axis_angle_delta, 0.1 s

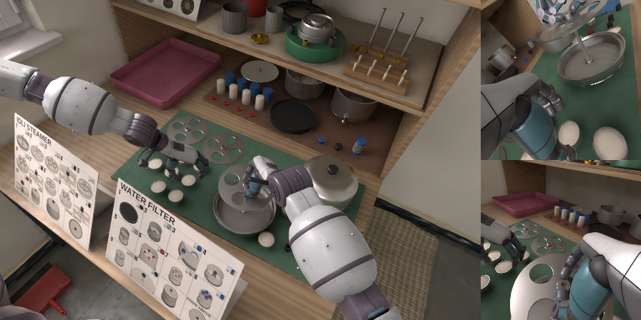R 647 -43 173, -18 37 -91, 89 46 1, 7, tips 24 37 133, 27 74 136, 9 55 79. L 615 188 76, 1 1 -100, -71 70 0, 69, tips 22 -13 153, 33 -103 155, 9 -103 154. Base. Camera 201 -303 926, 53 34 -77, 58 -82 3

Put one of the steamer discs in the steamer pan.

right position: -0.5 -0.1 -1.0; rotation: 0.09 0.91 0.41 0.6; gripper: 0.0; thumb: 0.1 1.1 -0.4; index: 0.2 -1.1 -0.5; middle: 0.0 0.0 0.0
left position: 0.1 0.0 -0.1; rotation: 0.45 0.88 0.14 0.1; gripper: 7.0; thumb: 0.0 0.0 0.0; index: 0.0 0.0 0.0; middle: 0.0 0.0 0.0
base: 0.0 0.0 0.0
